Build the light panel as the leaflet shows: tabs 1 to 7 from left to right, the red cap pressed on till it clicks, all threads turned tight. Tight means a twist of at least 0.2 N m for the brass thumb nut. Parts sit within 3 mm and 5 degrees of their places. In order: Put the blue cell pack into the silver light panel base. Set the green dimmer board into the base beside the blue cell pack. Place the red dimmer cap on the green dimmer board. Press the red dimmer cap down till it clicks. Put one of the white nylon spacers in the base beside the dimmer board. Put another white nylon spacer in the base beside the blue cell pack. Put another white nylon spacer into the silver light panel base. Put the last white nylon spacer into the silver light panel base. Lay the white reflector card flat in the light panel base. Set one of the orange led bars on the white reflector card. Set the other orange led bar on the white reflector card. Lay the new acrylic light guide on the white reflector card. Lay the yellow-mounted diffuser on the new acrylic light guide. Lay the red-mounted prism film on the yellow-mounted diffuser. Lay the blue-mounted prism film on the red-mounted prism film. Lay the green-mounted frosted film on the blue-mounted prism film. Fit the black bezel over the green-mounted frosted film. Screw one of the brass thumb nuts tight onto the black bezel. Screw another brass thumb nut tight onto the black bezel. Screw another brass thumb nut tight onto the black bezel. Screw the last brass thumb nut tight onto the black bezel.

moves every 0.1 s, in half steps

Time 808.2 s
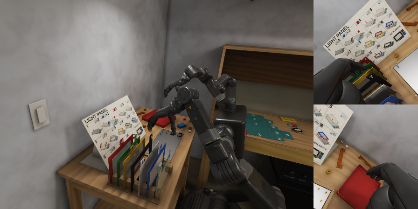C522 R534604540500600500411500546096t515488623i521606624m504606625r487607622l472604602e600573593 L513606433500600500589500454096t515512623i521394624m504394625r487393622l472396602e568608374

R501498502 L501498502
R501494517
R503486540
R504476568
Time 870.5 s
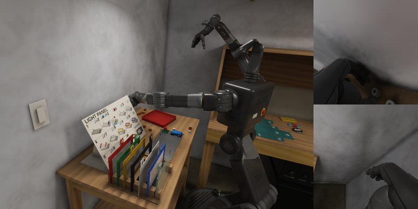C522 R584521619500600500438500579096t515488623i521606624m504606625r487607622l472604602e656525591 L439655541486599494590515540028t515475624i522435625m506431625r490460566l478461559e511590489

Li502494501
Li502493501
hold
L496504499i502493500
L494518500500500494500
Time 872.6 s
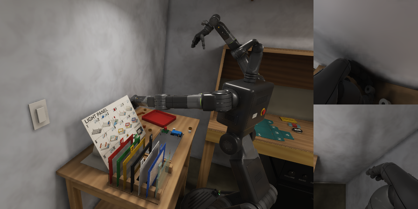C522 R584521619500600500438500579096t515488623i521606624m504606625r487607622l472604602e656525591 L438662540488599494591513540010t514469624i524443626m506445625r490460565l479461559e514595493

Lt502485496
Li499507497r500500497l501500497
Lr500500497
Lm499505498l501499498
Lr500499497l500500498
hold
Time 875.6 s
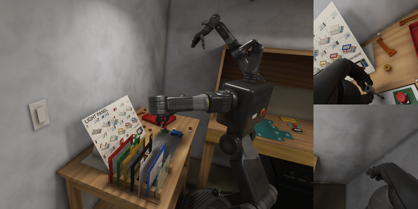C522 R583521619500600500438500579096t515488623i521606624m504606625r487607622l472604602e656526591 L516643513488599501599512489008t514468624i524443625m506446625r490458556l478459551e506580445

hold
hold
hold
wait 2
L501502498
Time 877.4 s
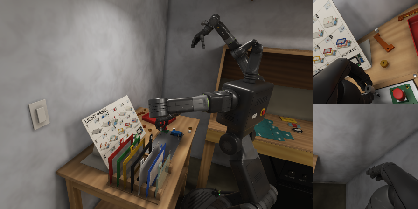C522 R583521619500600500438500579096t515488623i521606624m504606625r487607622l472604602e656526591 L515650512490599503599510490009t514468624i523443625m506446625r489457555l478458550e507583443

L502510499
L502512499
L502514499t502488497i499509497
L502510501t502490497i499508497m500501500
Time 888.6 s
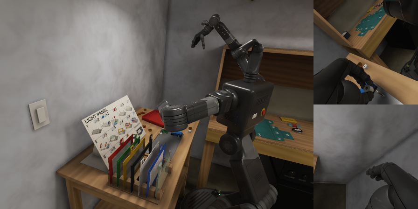C522 R584521619500600500438500579096t515488623i521606624m504606625r487607622l472604602e656526591 L544643500511599510423515438008t515465625i524443626m506441625r490457556l478458551e522579409

hold
hold
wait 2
L504500501
L505504504498500501500
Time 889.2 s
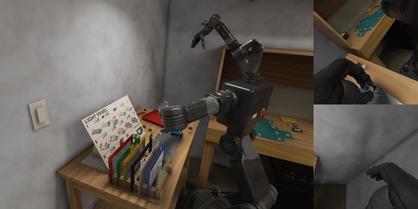C522 R583521619500600500438500579096t515488623i521606624m504606625r487607622l472604602e656526591 L544644500512599509423515438008t515465625i524443626m506441625r490457556l478458551e522579409

L507508504495500503500
L507510504495500503500
L507510504495500503500
L505510504
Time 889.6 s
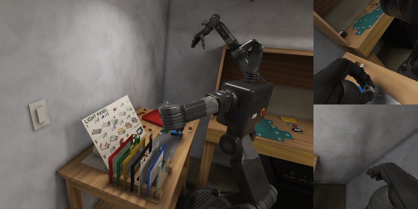C522 R583521619500600500438500579096t515488623i521606624m504606625r487607622l472604602e656526591 L545646500510599506423512438008t515465625i524443626m506441625r490457556l478458551e521579411

L503510503
L502510501
L502510501
L502510501
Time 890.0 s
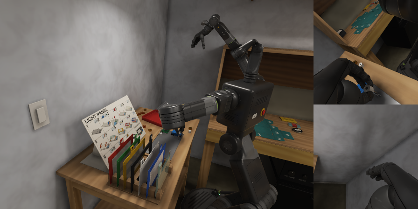C522 R583521619500600500438500579096t515488623i521606624m504606625r487607622l472604602e656526591 L545648500510599506422511438008t515465625i524443626m506441625r490457556l478458551e520579412

L504510501
L504510501
L502510501
L501510502
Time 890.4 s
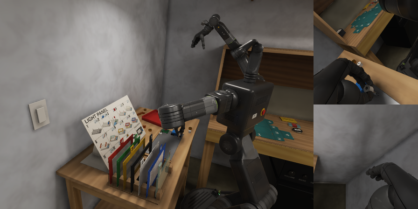C522 R583521619500600500438500579096t515488623i521606624m504606625r487607622l472604602e656526591 L545650500510599506422511438008t515465625i524443626m506441625r490457556l478458551e519579413

L502510501
L502510501
L502510501t502486495m500506498
L502510501
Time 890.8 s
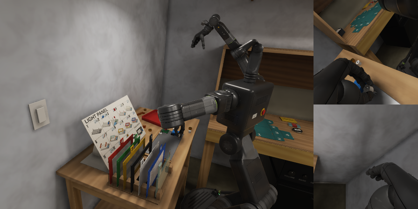C522 R583521619500600500438500579096t515488623i521606624m504606625r487607622l472604602e656526591 L545653500510599506422511438008t515465625i524443626m506441625r490457556l478458551e519579414

L502510501
L502510501
L504510501
L504510501
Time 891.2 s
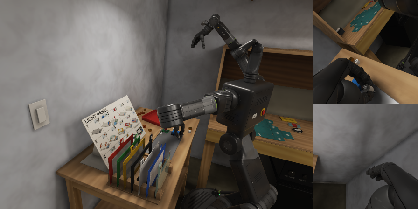C522 R583521619500600500438500579096t515488623i521606624m504606625r487607622l472604602e656526591 L545655500510599506423511438008t515465624i524443626m506440625r490457556l478458551e518579415

L502510501
L502510501
L502510501
L502512501
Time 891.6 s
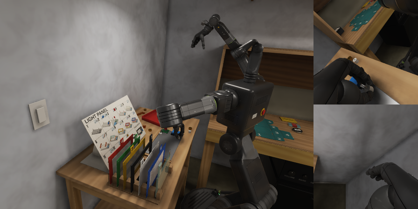C522 R583521619500600500438500579096t515488623i521606624m504606625r487607622l472604602e656526591 L545657500510599506423511438008t515465624i524443626m506440625r490457556l478458551e517579416

L502512501
L502510501
L501506502
hold
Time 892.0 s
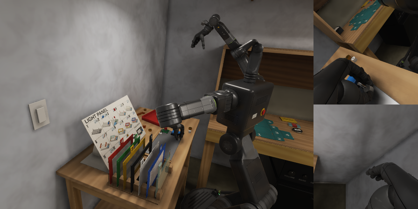C522 R583521619500600500438500579096t515488623i521606624m504606625r487607622l472604602e656526591 L545660500510599506423511438008t515465624i524443626m506440625r490457556l478458551e517580417

L504500501
hold
hold
Lt501491497i499505498m500505498
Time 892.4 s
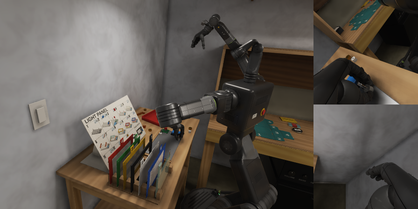C522 R583521619500600500438500579096t515488623i521606624m504606625r487607622l472604602e656526591 L545660501510599506423511438008t515465624i524443626m506440625r490457556l478458551e517580417

Lt500497499i500502499m500501499
Lt500501500i500499500m500499500
Lt500501500i500498500m500498500
Lt500502500i500498500m500498500
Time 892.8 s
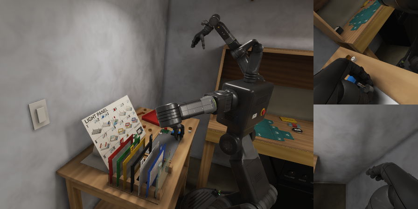C522 R583521619500600500438500579096t515488623i521606624m504606625r487607622l472604602e656526591 L545660500510599506423511438011t515466625i525441626m506439625r490457556l478458551e517580417

Lt500502500i500497500m500497500
Lt500507500i499492500m500494500r500501502l500501501
Lt500510500i499491500m500492500r500502504l501502503
Lt500511500m500496500r500504505l501502506
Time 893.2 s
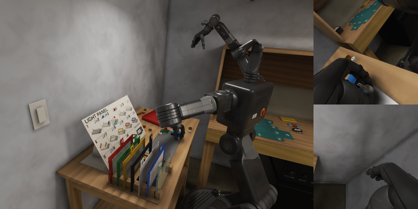C522 R583521619500600500438500579096t515488623i521606624m504606625r487607622l472604602e656526591 L545660500510599506422511438024t515472624i524433626m506432625r490458558l478460553e517580417

Lt500510500m500498500r500502506l500500504
Lr500500504l500500503
Lr500499503l500500502
L500492500r500500502
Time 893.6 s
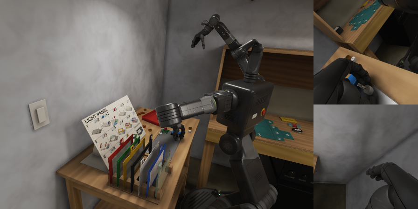C522 R583521619500600500438500579096t515488623i521606624m504606625r487607622l472604602e656526591 L545660500510599505422511438031t515477624i524431626m506432625r490459564l478460558e517580417

L500468500t500503501r500500502
L503436503t500500501m500499500r500500502l500500501
L507410512500498500500t500497500
L513406527499492502500t500496500
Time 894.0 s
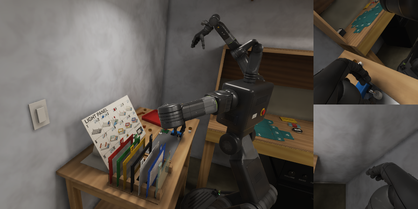C522 R583521619500600500438500579096t515488623i521606624m504606625r487607622l472604602e656526591 L546647502509599506423511437032t515478624i524431626m506431625r490460566l478460559e519579414

L525434559498480501500l501501501
L537472589496470501500e455490573
L546496610496466501500e440484606
L547504615497464503500
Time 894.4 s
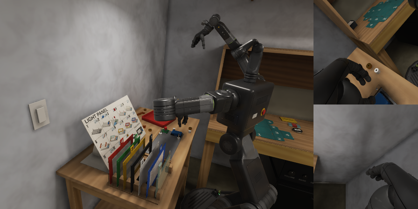C522 R583521619500600500438500579096t515488623i521606624m504606625r487607622l472604602e657525591 L552642519507600504436508423030t515476624i524431626m506431625r490460566l479461560e512577425

L548506613497462503500
L550504611498462501500
L550506611498462501500
L550506611499464502500
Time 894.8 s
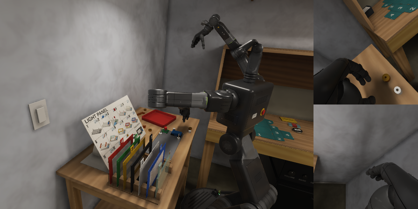C522 R583521619500600500438500579096t515488623i521606624m504606625r487607622l472604602e656526591 L561643540505600503457504410030t515476624i524431626m506431625r490460566l479461560e505575452

L548508613499462504500
L548506613499462504500
L548506613499462502500e527526642
L548506613498462501500
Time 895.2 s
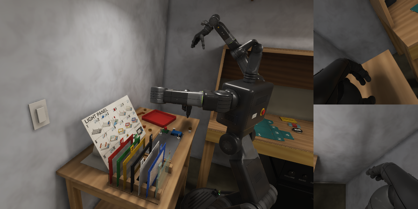C522 R583522619500600500438500579096t515488623i521606624m504606625r487607622l472604602e656526591 L570645562503600502480503402030t515476624i524431626m506431625r490460566l479461560e507580480

L548508611497462503500
L546508610497462503500
L545508608499464504500
L541514599499466504500e573520603
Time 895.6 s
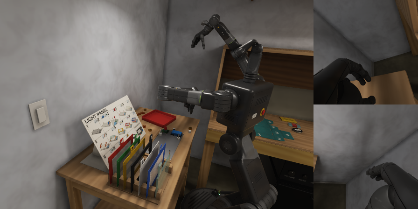C522 R584521620500600500438500579096t515488623i521606624m504606625r487607622l472604602e656526591 L579646583501600500504500400030t515476624i524431626m506431625r490460566l479461560e518584505

L532528571499476502500e560520575
L519540543499484502500
L506532516
hold
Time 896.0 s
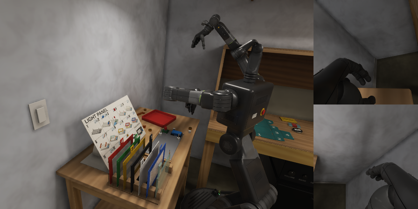C522 R584522620500600500438500579096t515488623i521606624m504606625r487607622l472604602e656526591 L583652592500600500514500401030t515476624i524431626m506431625r490460566l479461560e527588516

hold
hold
hold
hold
hold
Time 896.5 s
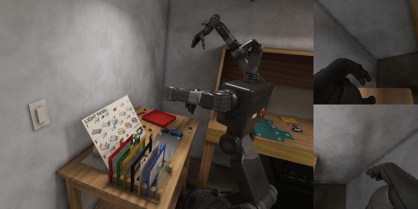C522 R584521619500600500438500579096t515488623i521606624m504606625r487607622l472604602e656526591 L583653592500600500514500401030t515476624i524431626m506431625r490460566l479461560e527589516

L497498497
hold
hold
hold
B500500501
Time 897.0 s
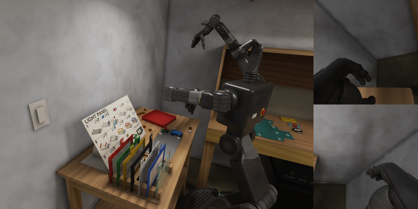C522 R584521619500600500438500579096t515488623i521606624m504606625r487607622l472604602e656526591 L582653592500600500514500401030t515476624i524431626m506431625r490460566l479461560e527589515

B498500507
B494501517
B490501530
B487501541
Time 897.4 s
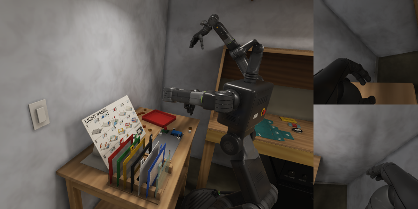C522 R579522616500600500435500576096t515488623i521606624m504606625r487607622l472604602e653526590 L579653588500600500519500402030t515476624i524431626m506431625r490460566l479461560e527589509

B484502551
B481502560
B478502567
B476501574
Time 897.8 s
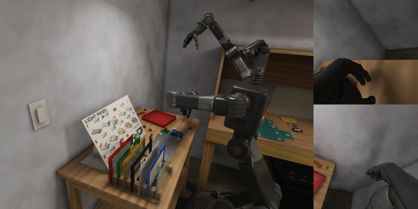C522 R563521598500600500423500563096t515488623i521606624m504606625r487607622l472604602e641526586 L568653571500600500535500406030t515476624i524431626m506431625r490460566l479461560e530589484

B475502577
B474502580
B474502581
B475501579
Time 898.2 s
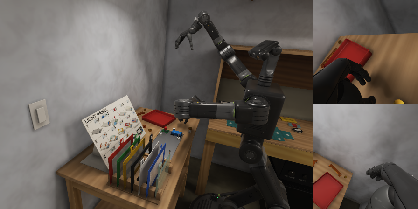C522 R547521571500600500410500544096t515488623i521606624m504606625r487607622l472604602e625526576 L558652545500600500556500417030t515476624i524431626m506431625r490460566l479461560e541589452

B476501576
B477502571
B480502564
B482501556
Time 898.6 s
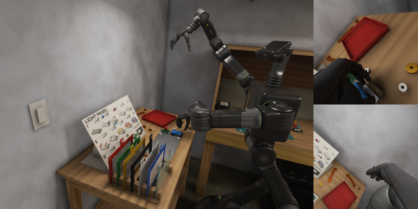C522 R539521543500600500403500524096t515488623i521606624m504606625r487607622l472604602e613526565 L554653520500600500572500430030t515476624i524431626m506431625r490460566l479461560e558589426

B485501546
B488501536
B492501525
B496501513
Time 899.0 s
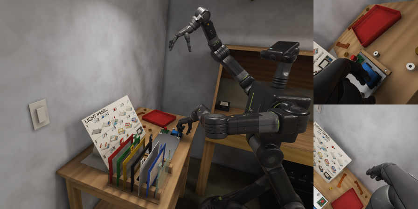C522 R537521528500600500401500513096t515488623i521606624m504606625r487607622l472604602e608526558 L555652507500600500579500439030t515476624i524431626m506431625r490460566l479461560e568589414

hold
hold
hold
hold
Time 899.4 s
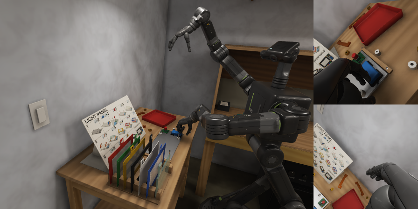C522 R536522527500600500401500512096t515488623i521606624m504606625r487607622l472604602e608526558 L554653506500600500580500440030t515476624i524431626m506431625r490460566l479461560e569589414

hold
hold
hold
hold
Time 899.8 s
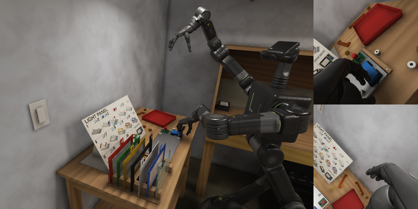C522 R536521527500600500401500512096t515488623i521606624m504606625r487607622l472604602e608526558 L555652506500600500580500440030t515476624i524431626m506431625r490460566l479461560e569589414

L499498502
L489496524
L477494552
L466492578
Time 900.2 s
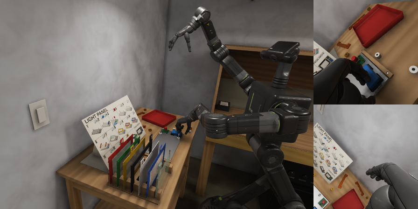C522 R536521527500600500401500512096t515488623i521606624m504606625r487607622l472604602e608526558 L552652511500600499580500440030t515476624i524431626m506431625r490460566l479461560e569589418

L460490593502498501500
L455488602
L457494596e527534599
L468512570e529550575
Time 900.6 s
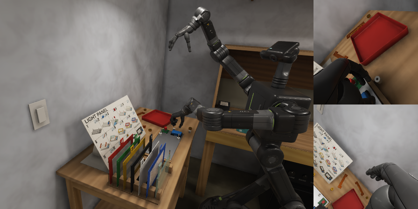C522 R536521528500600500401500512096t515488623i521606624m504606625r487607622l472604602e608526558 L544651530500600500580500440030t515476624i524431626m506431625r490460566l479461560e572591436

L482534541500498500500e527550551
L491528516
hold
hold
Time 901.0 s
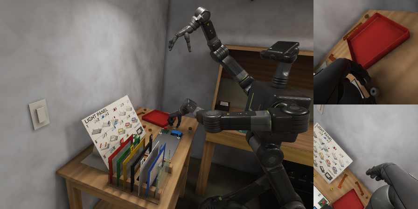C522 R536521527500600500401500512096t515488623i521606624m504606625r487607622l472604602e608526558 L541656536500600500581499441030t515476624i524431626m506431625r490460566l479461560e576597443

hold
hold
L502514499
L502530499502500501500
